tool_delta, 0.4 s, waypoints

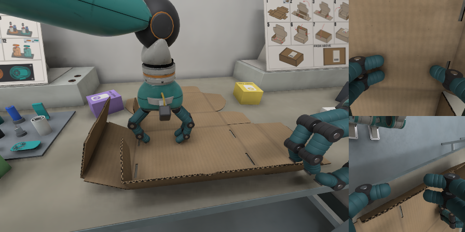R 189 185 131, -63 75 -20, -77 -63 3, 40, tips 0 -29 130, 12 28 130, -12 28 130. L -28 242 273, 0 100 1, -99 0 -13, 59, tips 0 39 137, 12 -37 138, -12 -38 138. Base. Head 0 33. Camera 253, 0 55 84, 100 0 0

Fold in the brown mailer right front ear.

R497491510500500500501t500500500i500500500m500500500 L500501510500500500501t500500501i500499500m500499500 B500500500
